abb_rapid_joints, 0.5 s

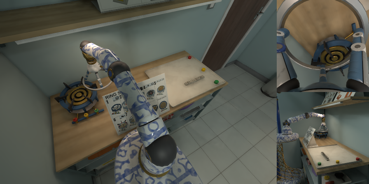R joints 0 66 27 39 -23 80 -105, 689 104 973, -2 3 -100, -53 85 3, 142, tips 0 -94 138, 80 46 143, -78 45 145. Torso joints 583. Base. Camera 7 117 1601, 55 -28 -79, -46 -89 0
MoveAbsJ [-0.3,65.7,26.6,38.7,-22.7,80.1,-105.5], vmax, fine, tool0;
g_MoveTo 142.1;
Set_thumb [0.0,-93.8,137.8];
Set_index [79.6,45.8,143.3];
Set_middle [-77.7,44.6,144.6];
Set_torso [583.3];
Set_base [0.0,0.0,0.0];

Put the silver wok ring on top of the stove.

MoveAbsJ [-0.2,65.3,26.6,38.9,-22.6,80.1,-105.4], vmax, fine, tool0;
Set_thumb [0.0,-115.5,122.6];
Set_index [96.7,57.4,118.2];
Set_middle [-95.6,57.5,118.4];
Set_base [-0.1,9.7,0.0];
